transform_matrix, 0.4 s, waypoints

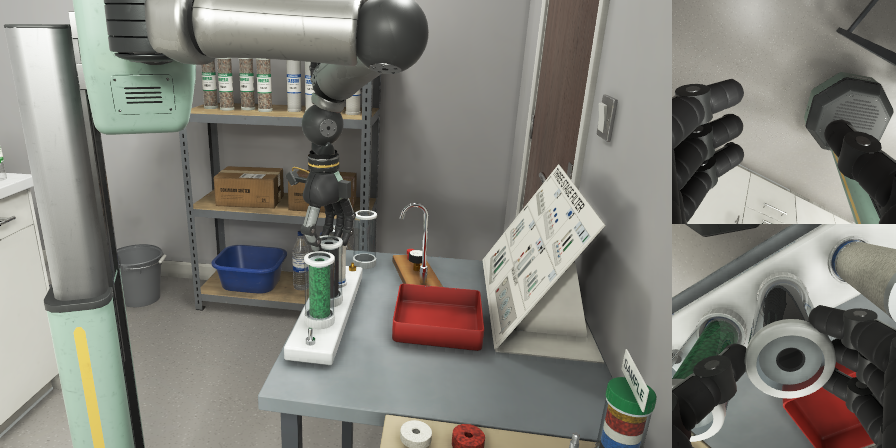R 362 -122 1019, 3 3 -100, 76 65 4, 49, tips 0 -30 144, 23 24 145, 0 36 147, -23 30 146. L 523 549 1253, 1 -1 -100, 11 -99 1, 52, tips 0 36 145, 23 -33 147, 0 -34 146, -23 -34 146. Base. Camera 125 -1115 1429, 24 91 -34, 97 -25 0
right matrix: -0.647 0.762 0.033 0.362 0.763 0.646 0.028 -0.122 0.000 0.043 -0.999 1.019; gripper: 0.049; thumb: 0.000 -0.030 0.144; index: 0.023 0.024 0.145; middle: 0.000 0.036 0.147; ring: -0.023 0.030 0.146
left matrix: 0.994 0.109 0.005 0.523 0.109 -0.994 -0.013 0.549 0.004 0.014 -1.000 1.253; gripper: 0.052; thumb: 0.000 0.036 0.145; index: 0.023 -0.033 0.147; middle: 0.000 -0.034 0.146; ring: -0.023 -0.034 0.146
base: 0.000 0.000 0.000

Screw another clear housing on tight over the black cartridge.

right matrix: -0.641 0.766 0.040 0.364 0.767 0.641 0.026 -0.125 -0.006 0.048 -0.999 1.019; gripper: 0.036; thumb: 0.000 -0.031 0.144; index: 0.023 0.025 0.145; middle: 0.000 0.037 0.147; ring: -0.023 0.031 0.146
left index: 0.023 -0.034 0.147; ring: -0.023 -0.033 0.147
